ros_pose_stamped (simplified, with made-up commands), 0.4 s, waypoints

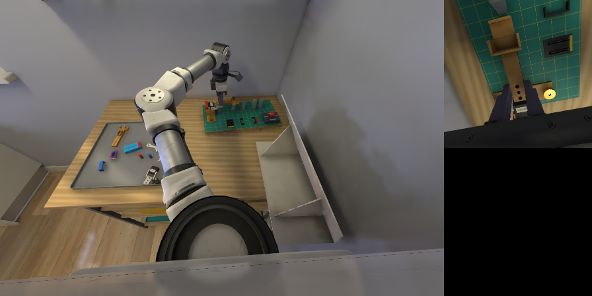R 879 -32 92, 0 1 -100, -100 -8 0, 22. Base. Head -3 54. Camera 243 -4 571, 58 -3 -81, -6 -100 0
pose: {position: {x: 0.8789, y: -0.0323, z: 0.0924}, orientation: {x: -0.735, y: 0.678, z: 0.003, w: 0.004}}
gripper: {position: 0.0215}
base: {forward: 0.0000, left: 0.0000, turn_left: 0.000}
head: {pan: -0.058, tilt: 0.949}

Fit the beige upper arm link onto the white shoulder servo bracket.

pose: {position: {x: 0.8788, y: -0.0323, z: 0.0822}, orientation: {x: -0.738, y: 0.675, z: 0.002, w: 0.004}}
gripper: {position: 0.0003}
base: {forward: 0.0002, left: 0.0004, turn_left: 0.000}
head: {pan: -0.065, tilt: 0.939}
